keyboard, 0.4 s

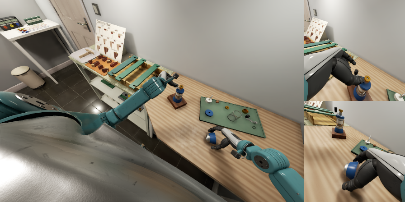R 333 573 161, -39 92 8, 21 1 98, 77, tips 16 1 124, 21 92 125, 4 92 125. L 125 401 432, 74 61 27, 34 0 -94, 30, tips 15 -16 124, 15 -78 126, 6 -44 74. Base. Head 30 54. Camera 606, 0 81 59, 100 0 0

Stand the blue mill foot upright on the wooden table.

R> a5 f1 w1 k6 l28
